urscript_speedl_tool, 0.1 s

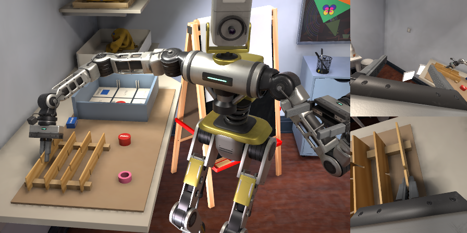R -485 814 1188, -6 84 -54, -99 0 10, 5. L 317 490 856, -91 7 -41, -41 1 91, 110. Base. Camera 859, -1 48 88, 100 1 0

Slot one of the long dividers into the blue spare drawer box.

speedl(in_tool([0.000, 0.000, 0.000, 0.00, 0.00, 0.00]), a=5) # right
rq_move(255) # right
speedl(in_tool([0.000, 0.000, 0.000, 0.00, 0.00, 0.00]), a=5) # left
rq_move(0) # left
set_base([0.000, 0.000, 0.00])
